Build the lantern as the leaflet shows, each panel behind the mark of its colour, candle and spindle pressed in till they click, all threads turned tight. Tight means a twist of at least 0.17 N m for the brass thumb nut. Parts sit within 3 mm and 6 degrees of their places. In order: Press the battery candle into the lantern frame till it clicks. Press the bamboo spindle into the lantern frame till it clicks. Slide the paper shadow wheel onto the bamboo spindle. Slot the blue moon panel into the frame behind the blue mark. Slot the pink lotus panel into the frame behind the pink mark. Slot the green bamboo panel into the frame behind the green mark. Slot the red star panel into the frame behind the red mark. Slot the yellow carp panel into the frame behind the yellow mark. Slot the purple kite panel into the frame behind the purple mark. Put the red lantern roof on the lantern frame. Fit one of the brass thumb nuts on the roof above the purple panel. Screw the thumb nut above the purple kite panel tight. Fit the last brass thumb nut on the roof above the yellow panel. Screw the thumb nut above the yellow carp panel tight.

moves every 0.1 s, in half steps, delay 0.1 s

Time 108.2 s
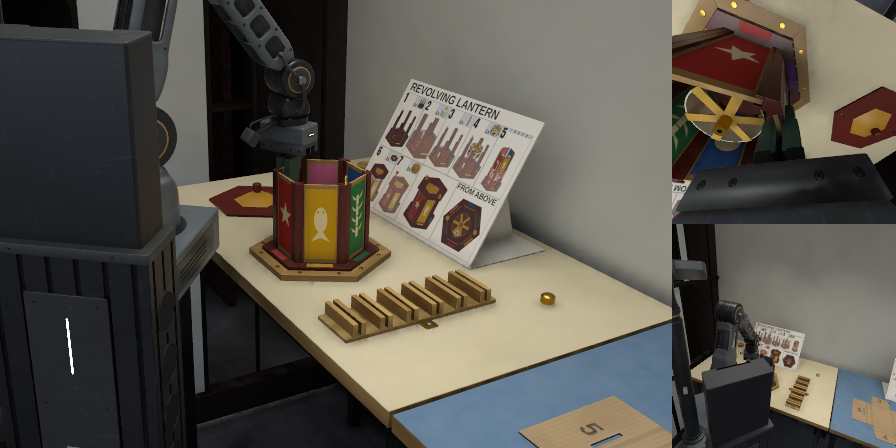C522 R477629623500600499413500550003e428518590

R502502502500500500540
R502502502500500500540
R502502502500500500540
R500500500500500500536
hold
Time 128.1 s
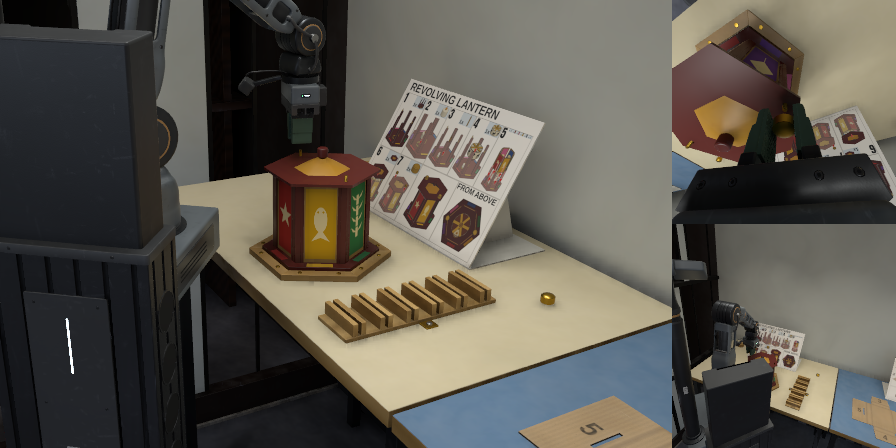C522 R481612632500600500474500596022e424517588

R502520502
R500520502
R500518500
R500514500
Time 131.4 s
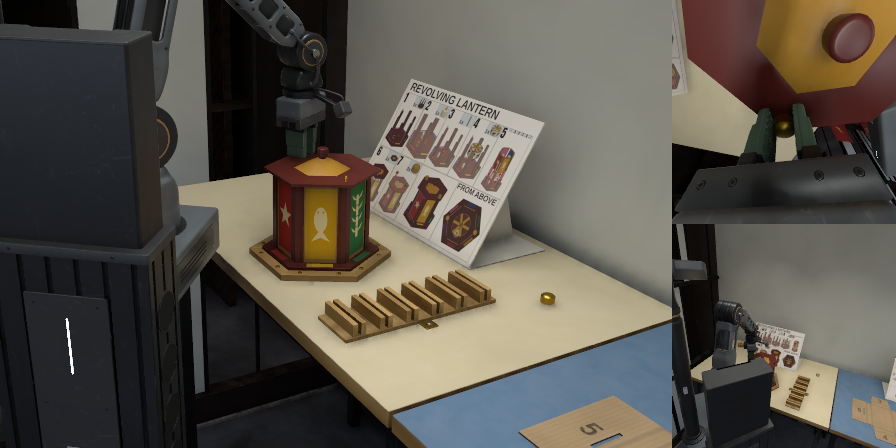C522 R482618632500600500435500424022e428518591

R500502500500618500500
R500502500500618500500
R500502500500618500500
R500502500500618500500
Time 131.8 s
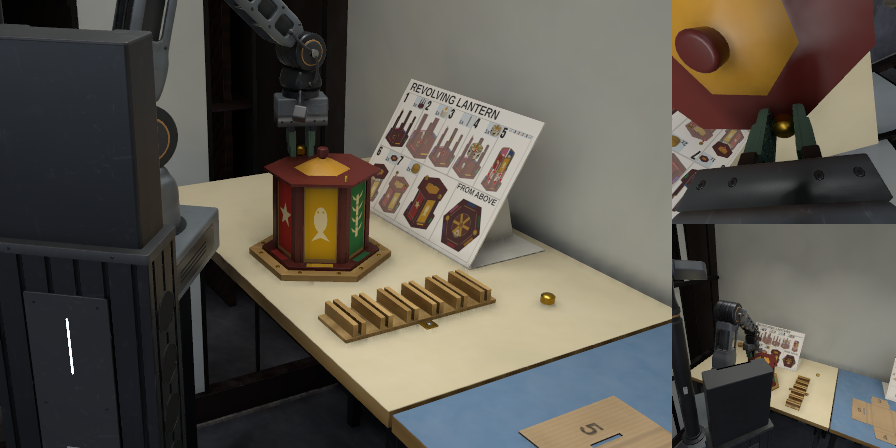C522 R482618632501600500401501511022e427518591

R500502500502610500500
R500502500502570500500
hold
hold
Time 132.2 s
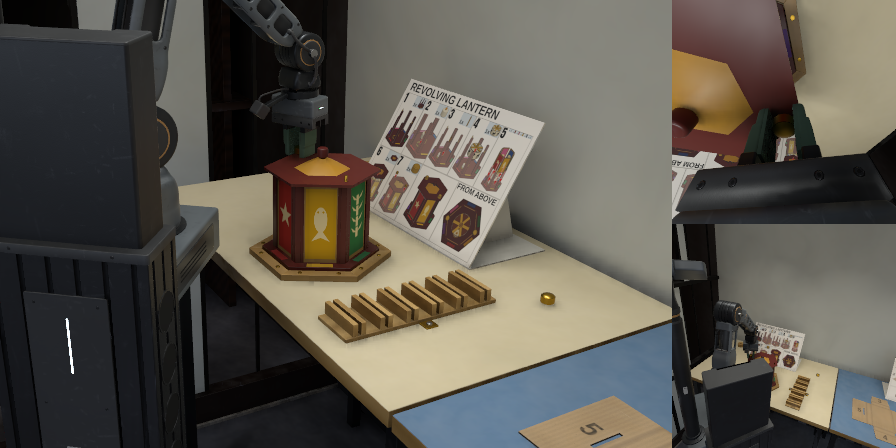C522 R482618632501600500419501559022e427518590

hold
R502502500500498500510
R502502500500496500509
R502502500500486500500
R502502500500472500500
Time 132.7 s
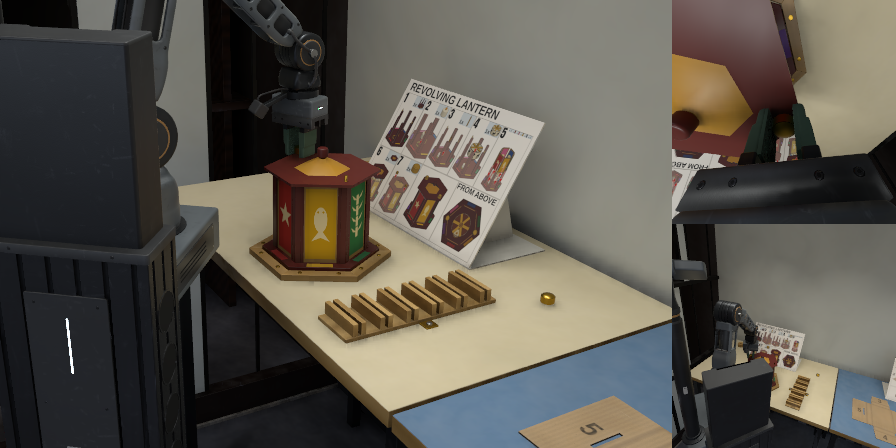C522 R482619632501600500418501557027e427518591

R500500500500448500500
R500498500500422500500
R500498500500402500500
R500500500500388500500
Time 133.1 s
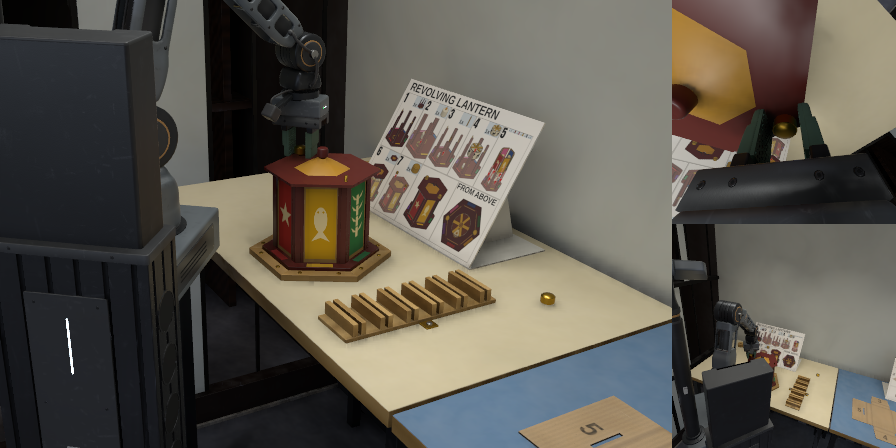C522 R482619632501600501400501505031e427518591

R502500502500382500500
R502500502500382498500
R502498500500382498500
R500498500498380498500
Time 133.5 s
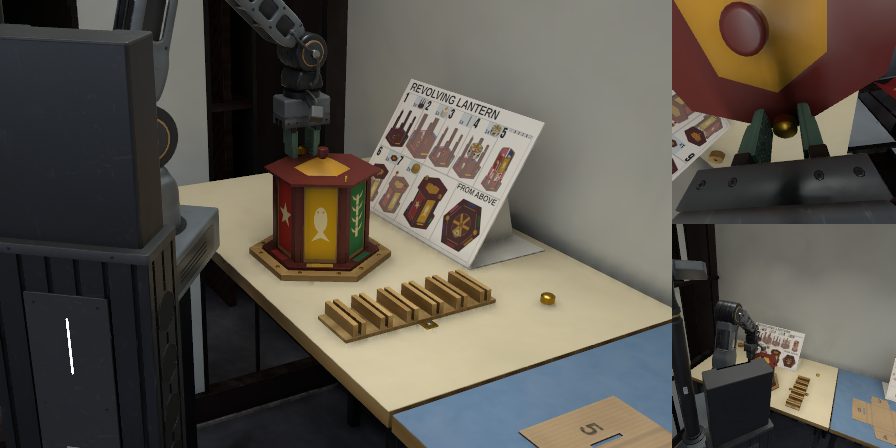C522 R482618632500600501432501426031e428518591

R500500502498382500500
R500500502500382500500
R500498500500380500500
R500498500500380498500
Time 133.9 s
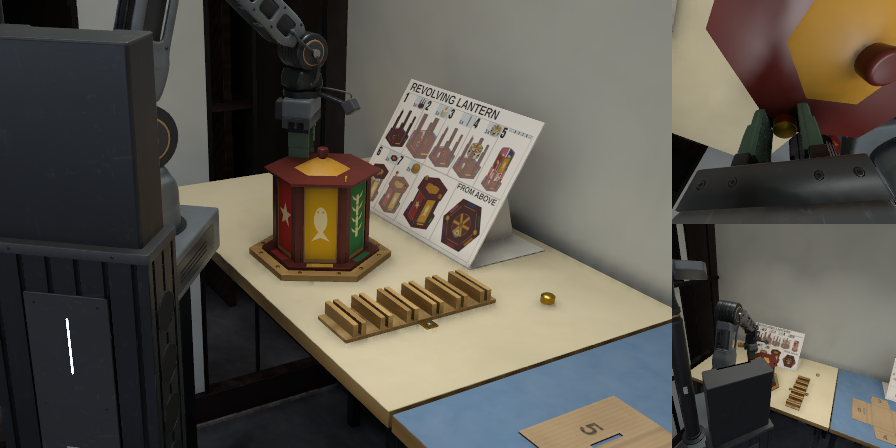C522 R482618632500600500502500400031e428518591

R500500502500382498500
R498500502500382500500
R498498500500380500500
R500498500500382500500
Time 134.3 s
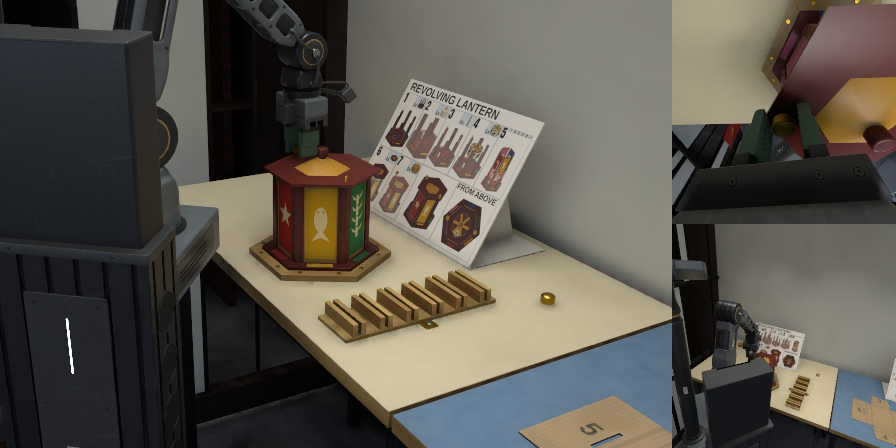C522 R482618633500600500579500439031e428518591

R500500500500382498500
R500500500500382498500
R498498498500380500500
R500498498500382500500
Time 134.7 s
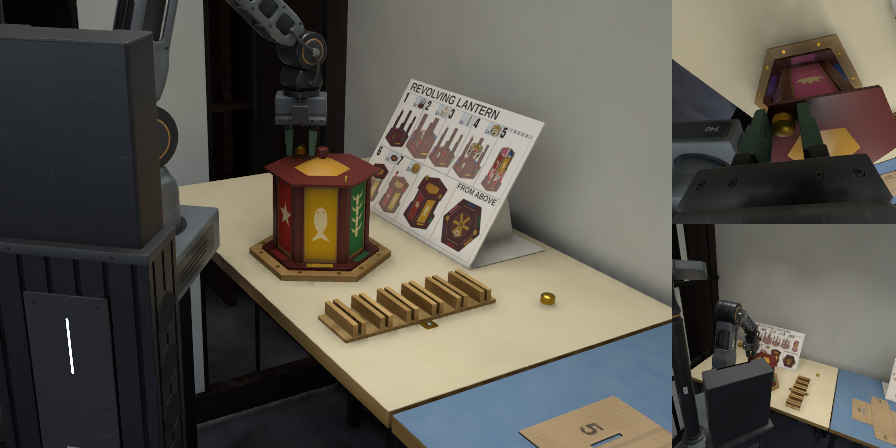C522 R482618632500600500595500532031e427518591

R500500500500382498500
R500500500500382498500
R500500500500380500500
R502498500500382500500
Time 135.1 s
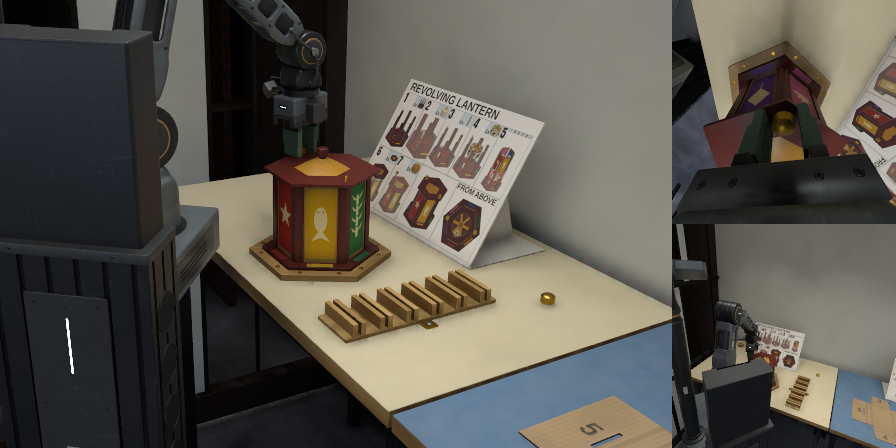C522 R482618632500600500546500589031e427518591

R500500500500380498500
R500500500500388498500
R500500500500430500500
R500500500500476500500
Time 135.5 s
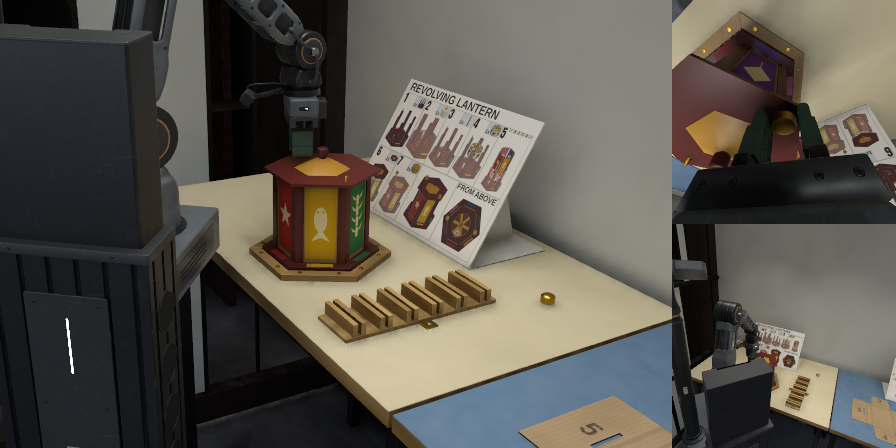C522 R482618632500600500464500593031e427518591

R500500500500496500500
hold
hold
R500500500500502500494
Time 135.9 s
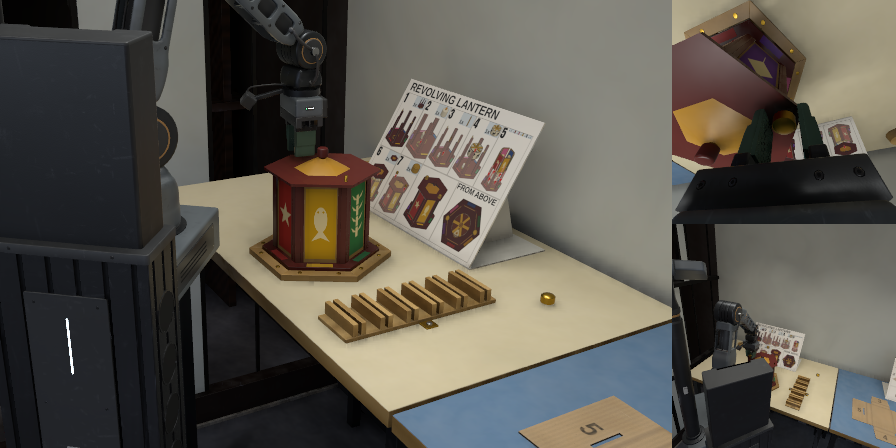C522 R482618632500600500462500593031e427518591

R500500500500504500500
R500500500500510500500
R500500500500516500500
R500500500500528500494
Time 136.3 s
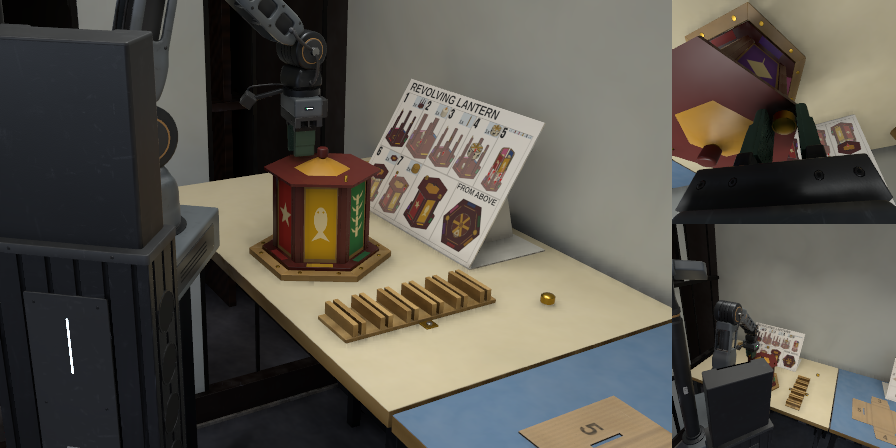C522 R482618632501600500471500596024e427518591

R500500500500542500494
R500500500500566500500
R500500500500588502494
R500500500500604502500
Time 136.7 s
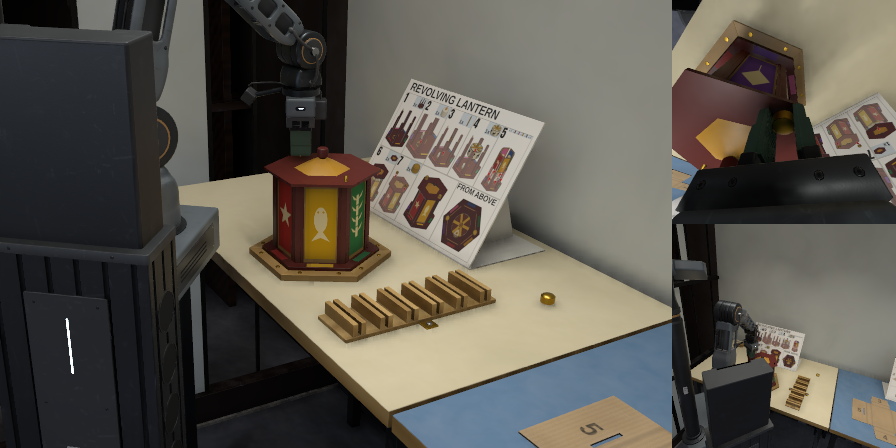C522 R482618632500600500515500599022e427518591

R500500500500612500500
R500500502500616500500
R500500502500616500500
R500500502500616500500
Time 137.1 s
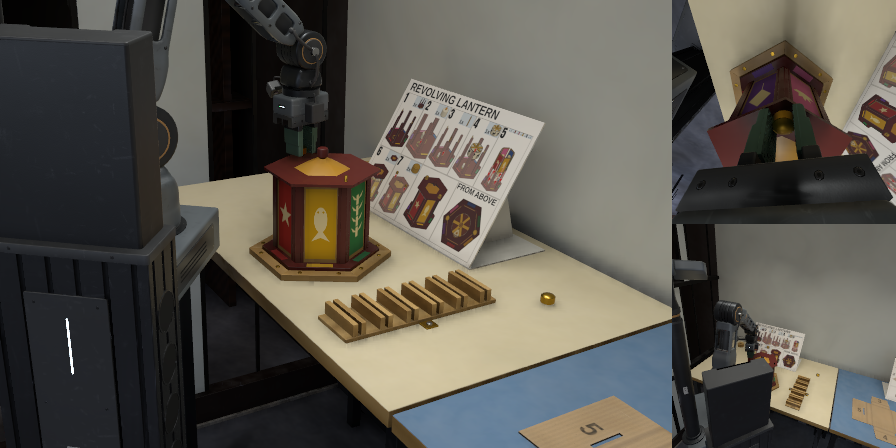C522 R482618632501600500589500546022e427518591

R500500502502616500500
R500500502502616500500
R502500502502616502500
R502500502502616502500
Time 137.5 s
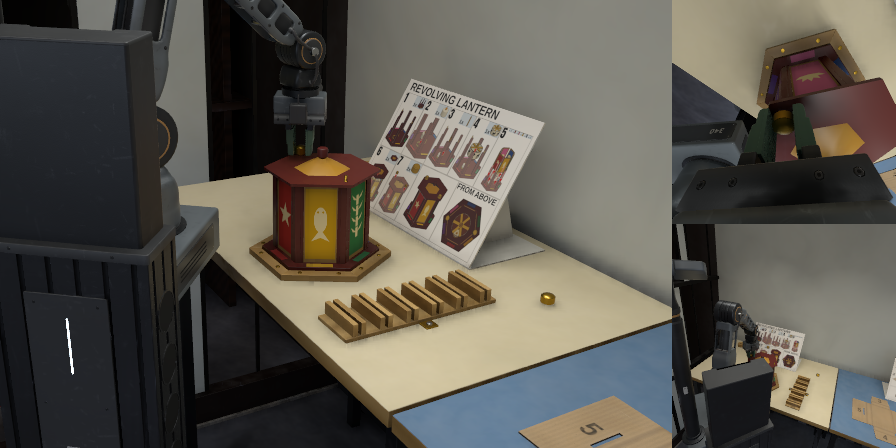C522 R482618632500600500596500473022e427518591

R502500502500614500500
R502500502500614500500
R502500502502616500500
R502500502502616500500
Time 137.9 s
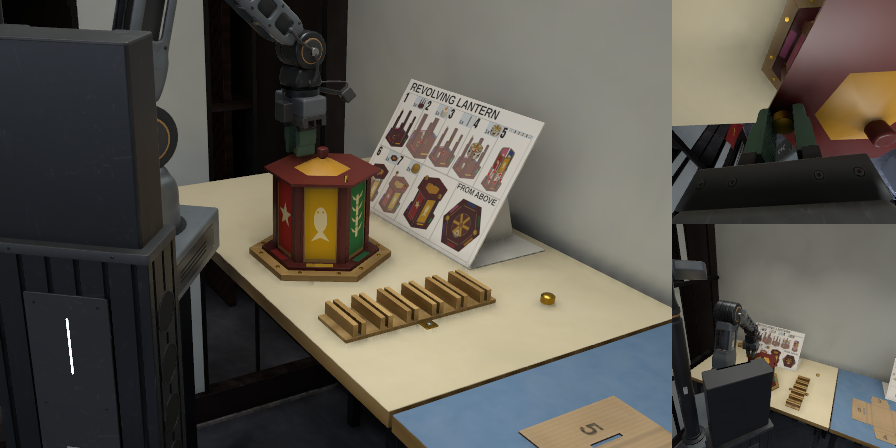C522 R482618632501600500543499410022e427518591

R502500502502616502500
R502500500502616500500
R504500499500616500500
R504500499500616500500
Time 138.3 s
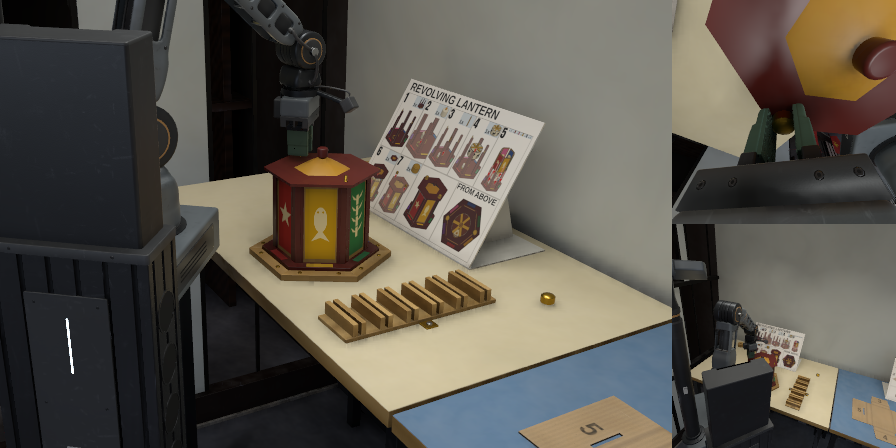C522 R482618633500600500450500413022e427518591

R502500500502618500500
R502500500502616500500
R502500500500616500500
R502500500500616500500
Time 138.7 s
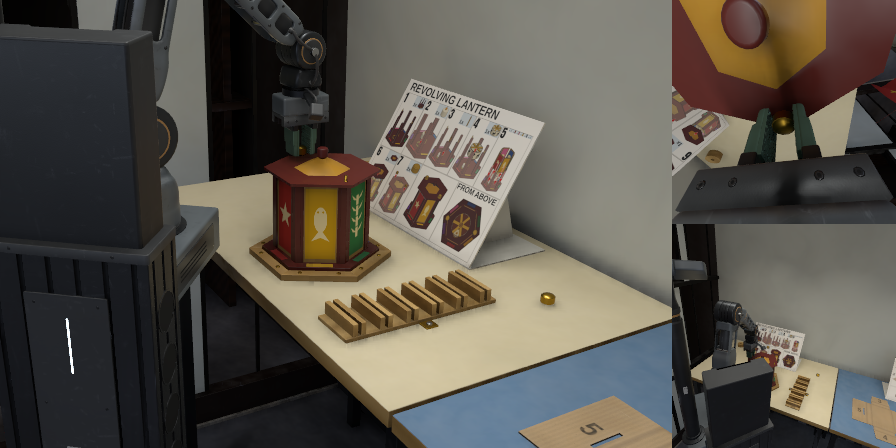C522 R482618633500600500404500470022e427518591

R502500498500616500500
R502500498500616500500
R502500498500606500500
R502500498500568500500
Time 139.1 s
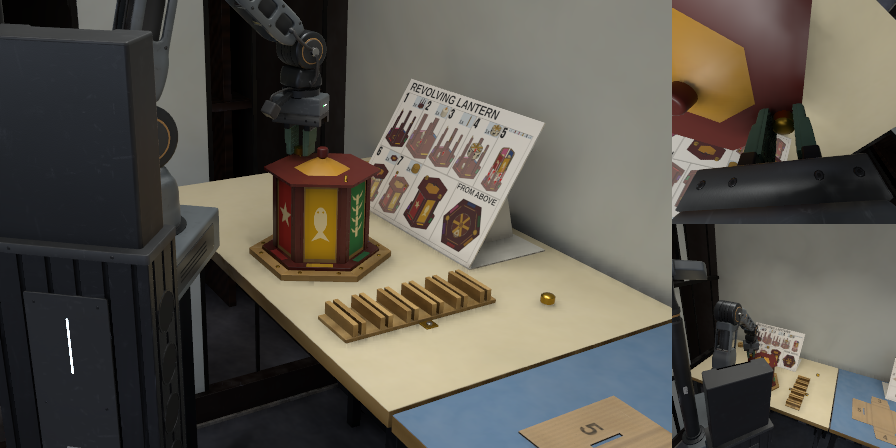C522 R482618633500600500417501556022e428518591

hold
hold
R500500500502500500500
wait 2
R500498500500498500510
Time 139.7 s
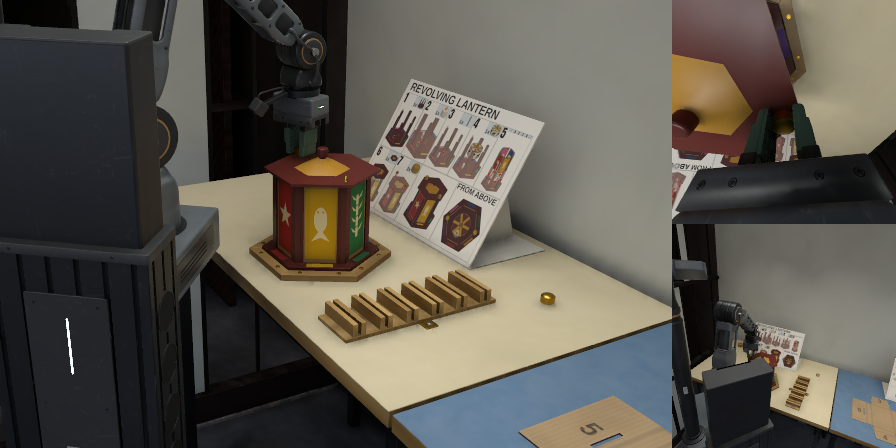C522 R482618633501600500420500560022e427518591

R500498498500494500509
R500498498500484500500
R502500500500472500500
R502500500500448500500
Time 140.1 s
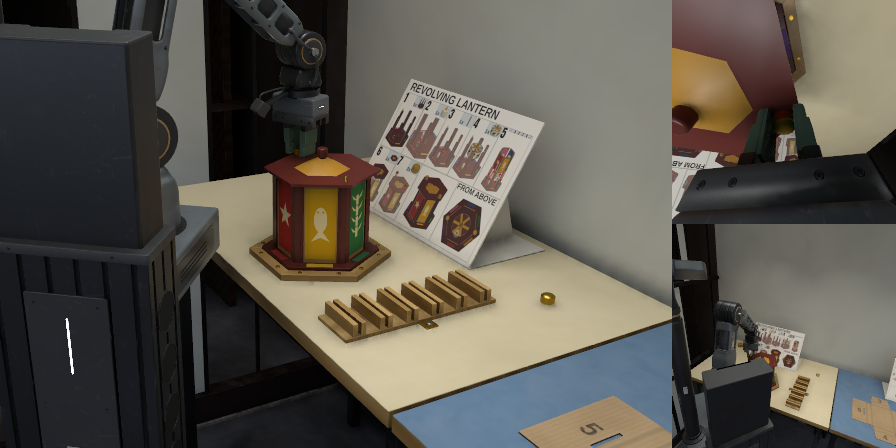C522 R482618632501600500414501551031e427518591

R500500500500422500500
R498498500500400500500
R500500500500388500500
R500500500500382500500
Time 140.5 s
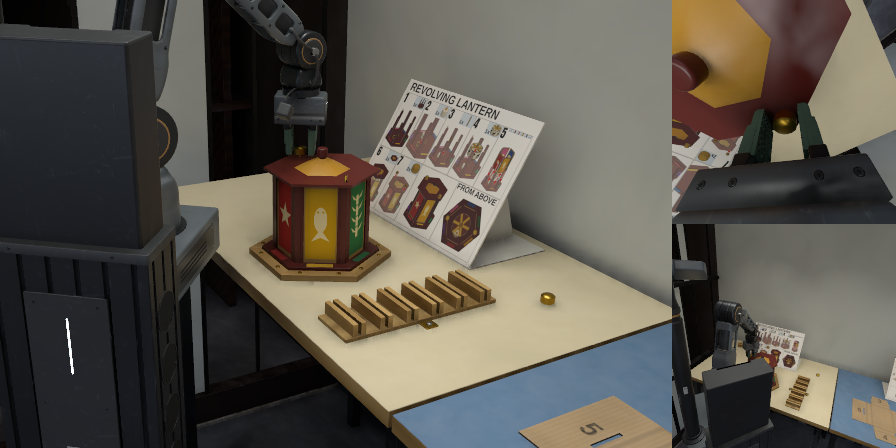C522 R482618632500600500403500474031e427518591

R500500500500382498500
R500500500500380498500
R500500500500380500500
R500500500500380500500
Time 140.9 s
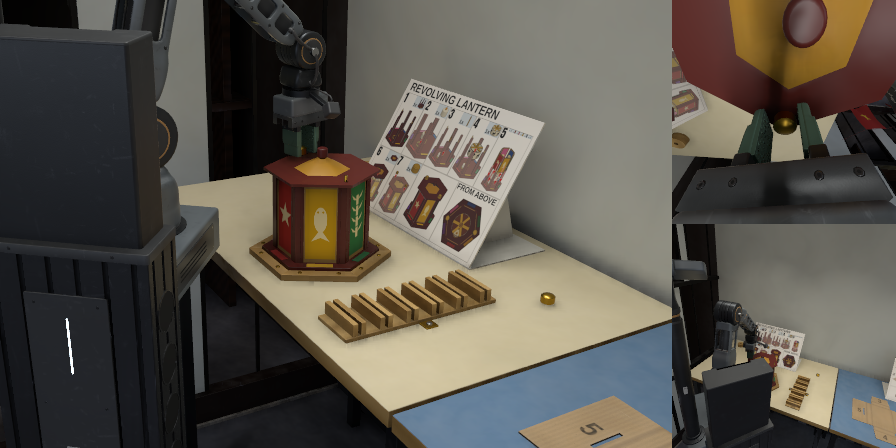C522 R482618632500600500459500409031e427518591

R500500500500380500500
R500500500500382498500
R500500500500382498500
R500500500498380498500
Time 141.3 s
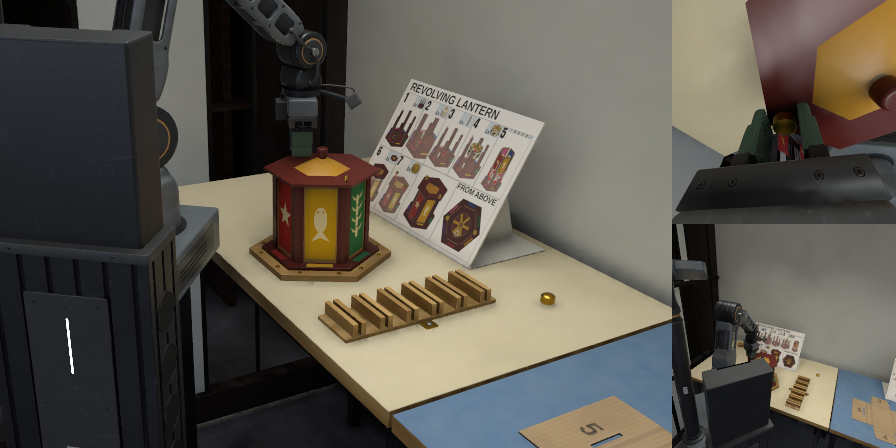C522 R482618632501600501534500406031e427518590

R500500500498380500500
R500500500500382500500
R500500500500382500500
R500500500500380500500
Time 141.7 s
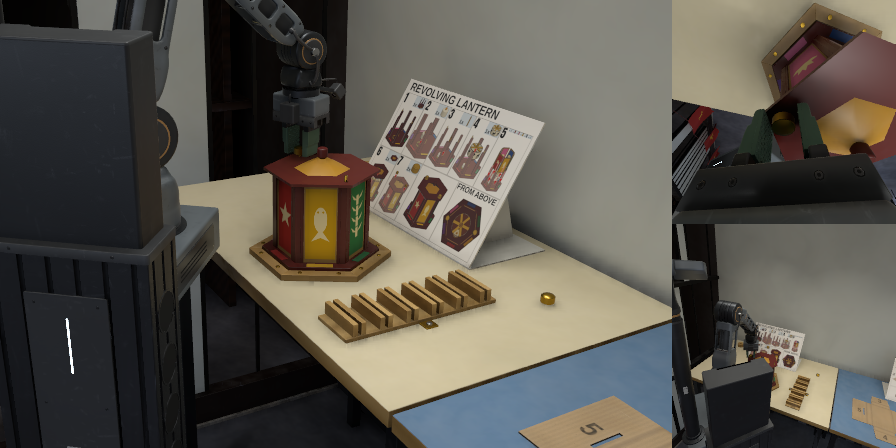C522 R482618632500600500597500477031e427518591

R500500502500378500500
R500500500500380498500
R500500500500382498500
R500500500500382500500
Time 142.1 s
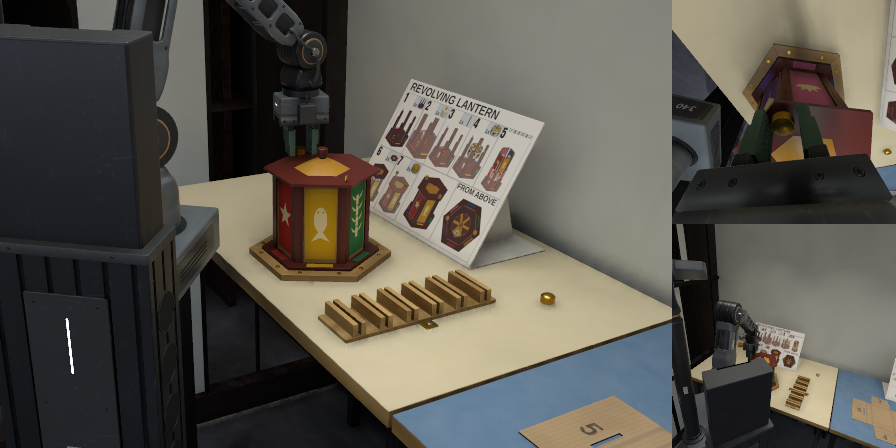C522 R482618632500600500579500561031e427518591

R500500500500380500500
R500500500500380498500
R500500500500380498500
R500500500500380500500
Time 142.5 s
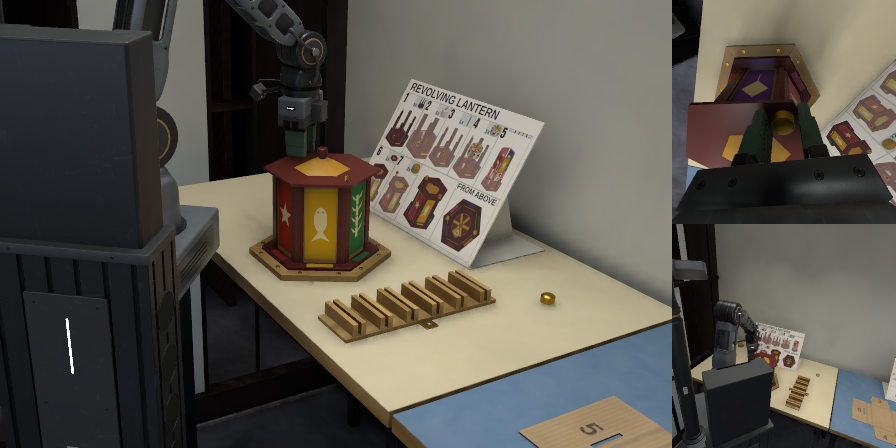C522 R482618632500600500503500600031e427518591

R500500500500390500500
R500498500500430500500
R500498500500474500500
hold
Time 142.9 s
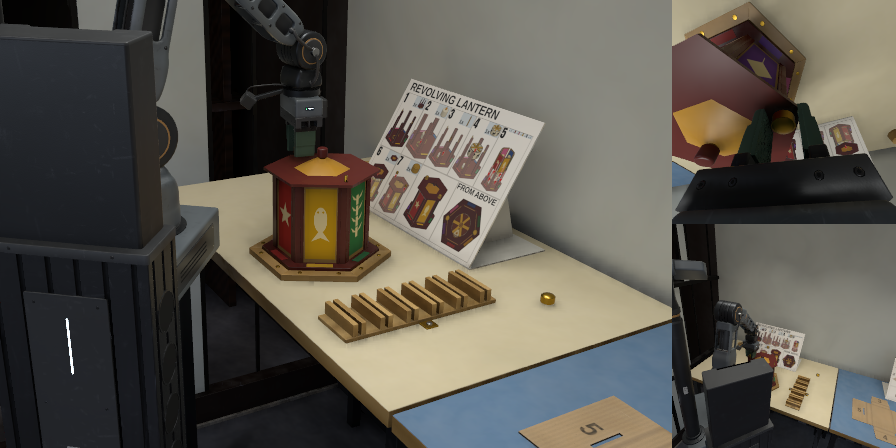C522 R482618632500600500462500592031e427518591

hold
R500500500500502500494
R500500500500504500500
R500500500500508500500
R500500500500514500494
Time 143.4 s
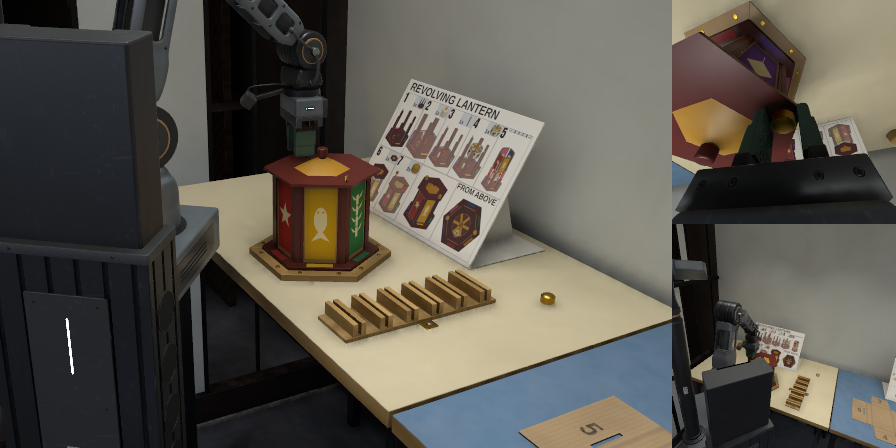C522 R482618632500600500465500594025e427518591

R500500500500528500500
R500500500500544500500
R500500500500568500494
R500502500500588500500
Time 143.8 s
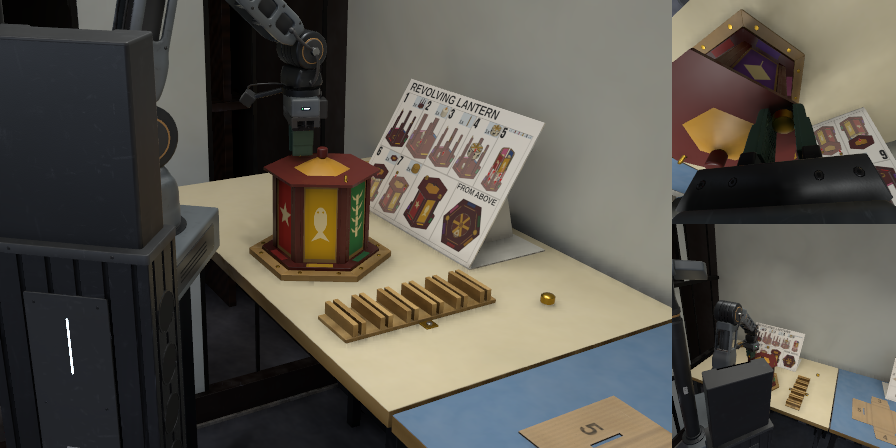C522 R482618632500600500497500600022e427518591

R500502500500602500500
R500502502500612500500
R500502502500616502500
R500502502500616502500
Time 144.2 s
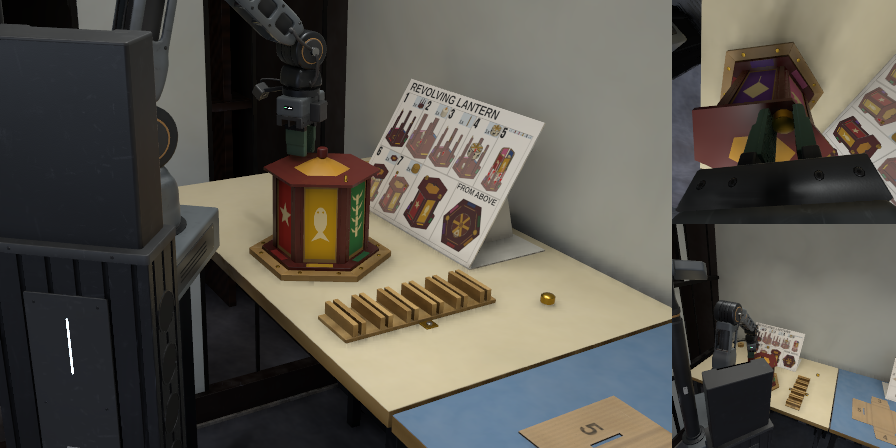C522 R482618632501600500561500579022e427518591

R500502502500616500500
R500502502500616500500
R500502502500616500500
R502502502502616500500
